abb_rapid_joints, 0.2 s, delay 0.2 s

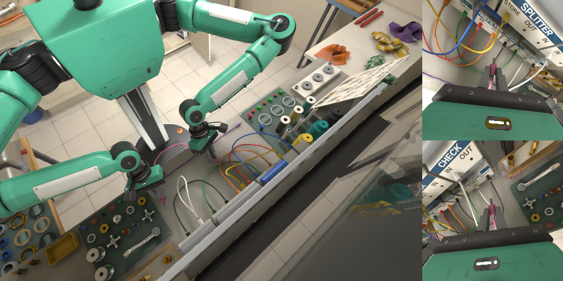R joints 95 44 -111 126 -129 71 -65, 545 -162 238, 49 3 -87, -34 -91 -22, 15. L joints 94 29 -108 120 -127 77 -57, 547 63 242, 51 -2 -86, 33 -92 21, 15. Torso joints 787. Base. Camera 756 -107 923, -35 28 -89, 63 78 0
T_ROB_R: MoveAbsJ [95.1,44.2,-110.9,125.9,-128.5,70.5,-64.8], vmax, fine, tool0;
T_ROB_R: g_MoveTo 14.7;
T_ROB_L: MoveAbsJ [93.5,28.6,-107.7,120.5,-127.1,76.6,-57.1], vmax, fine, tool0;
T_ROB_L: g_MoveTo 14.7;
Set_torso [787.0];
Set_base [0.0,0.0,0.0];

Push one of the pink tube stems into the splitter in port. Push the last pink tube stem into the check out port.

T_ROB_R: MoveAbsJ [95.9,47.1,-112.6,116.7,-125.1,54.3,-85.5], vmax, fine, tool0;
T_ROB_R: g_MoveTo 0.0;
T_ROB_L: MoveAbsJ [91.6,20.8,-106.8,107.1,-127.3,65.2,-70.9], vmax, fine, tool0;
T_ROB_L: g_MoveTo 0.0;
